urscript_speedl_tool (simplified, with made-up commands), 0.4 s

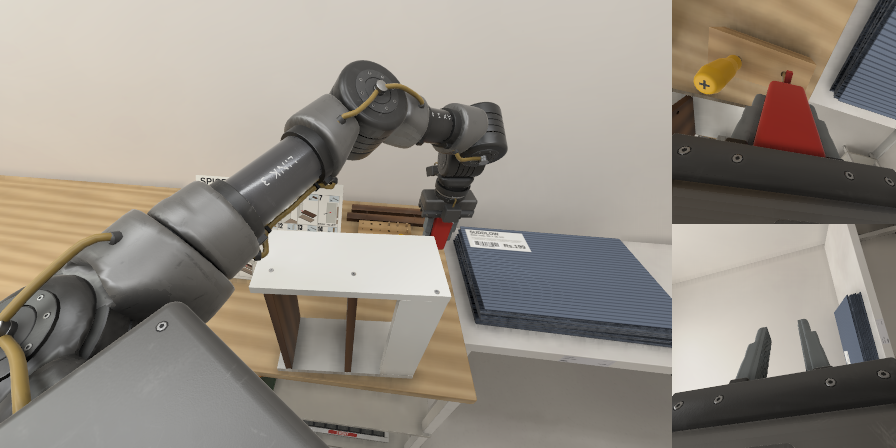R 602 376 -302, 72 0 69, 0 100 0, 32. L 249 486 499, 1 100 -1, 100 -1 -2, 42. Base. Head 38 42. Camera 696, 0 67 74, 100 0 0

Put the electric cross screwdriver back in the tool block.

right: speedl(in_tool([0.000, 0.000, 0.000, 0.00, 0.00, 0.00]), a=5)
right: rq_move(181)
left: speedl(in_tool([0.001, 0.000, 0.040, 0.00, 0.00, 0.00]), a=5)
left: rq_move(181)
set_base([0.000, 0.000, 0.000])
set_head([0.00, 0.00])
